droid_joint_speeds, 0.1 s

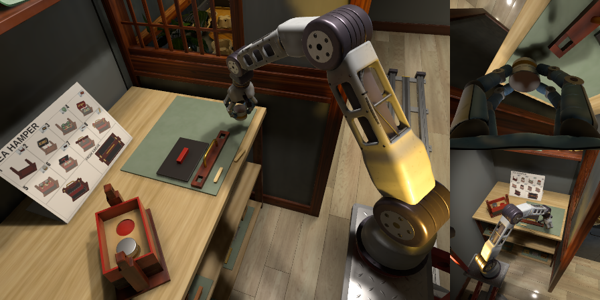R joints 32 36 90 -7 41 -66, 862 -369 105, 15 -19 -97, 77 63 0, 38, tips 18 -28 146, 18 26 146, -18 27 146, -18 -28 146. Torso joints 338. Base. Camera 514 485 856, 31 -61 -72, -93 -36 -10

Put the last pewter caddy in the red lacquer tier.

[-0.35, -0.17, 0.19, -0.04, 0.04, 0.29, 0.82, 0.000, 0.000, 0.000, 0.000, 0.000, 0.000, 0.000, 0.000, 0.000, 0.000, 0.000, 0.000, 0.000, 0.000, 0.000, 0.00]
